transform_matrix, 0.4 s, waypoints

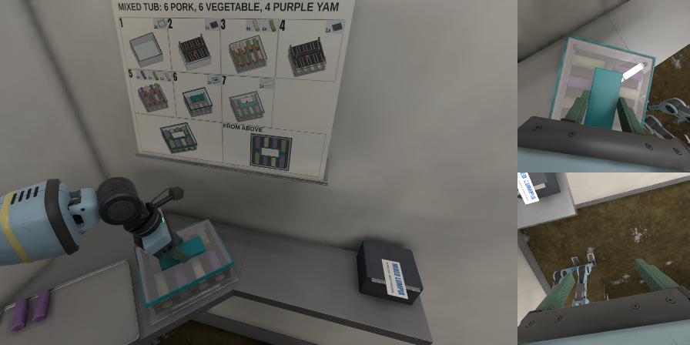R 328 -362 1023, 0 0 -100, 0 -100 0, 110. L 487 298 894, 25 -28 -93, -72 -69 1, 49. Base. Head 14 35. Camera 170 21 1386, 80 20 -57, 24 -97 0
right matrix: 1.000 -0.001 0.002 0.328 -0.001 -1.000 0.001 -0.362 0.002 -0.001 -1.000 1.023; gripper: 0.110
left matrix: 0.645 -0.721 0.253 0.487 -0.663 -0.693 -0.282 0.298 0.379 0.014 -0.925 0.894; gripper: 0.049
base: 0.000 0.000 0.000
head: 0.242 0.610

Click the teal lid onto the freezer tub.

right matrix: 1.000 -0.001 0.001 0.329 -0.001 -1.000 0.001 -0.362 0.001 -0.001 -1.000 1.023
left matrix: 0.650 -0.719 0.246 0.489 -0.660 -0.694 -0.287 0.296 0.377 0.024 -0.926 0.879; gripper: 0.040
